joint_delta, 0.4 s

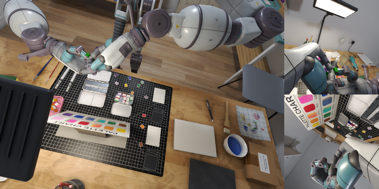R joints 58 47 -47 110 141 -38 95, 640 -3 261, 7 76 64, 8 64 -77, 3, tips 24 41 133, 27 75 135, 9 55 85. L joints 97 56 -80 129 41 -41 106, 644 -6 253, 0 -77 -64, -100 0 0, 2, tips 26 -42 133, 27 -72 135, 9 -56 79. Torso joints 422. Base. Camera 948 177 654, -49 5 -87, -21 96 17

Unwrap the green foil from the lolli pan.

R484505512493508485483497t501507497i501493497m500500495 L500500500500500499500499t500491497i502510495m500500500 B500500500
